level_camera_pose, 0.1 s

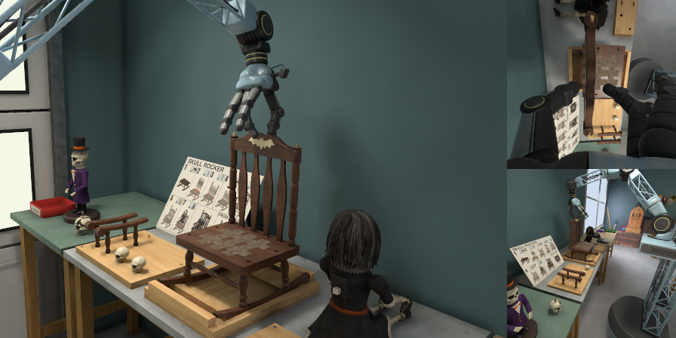R 31 157 1251, 12 96 -24, -72 -8 -69, 42, tips 0 -34 175, 30 112 166, 0 31 178, -30 112 167. Camera 589, 1 21 98, 100 -4 0
R508539563512596476428492431042t500500500i500500500m500500500r500500500

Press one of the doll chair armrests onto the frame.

R505531563516596475429494430041t500501501i500511492m500501500r500512491
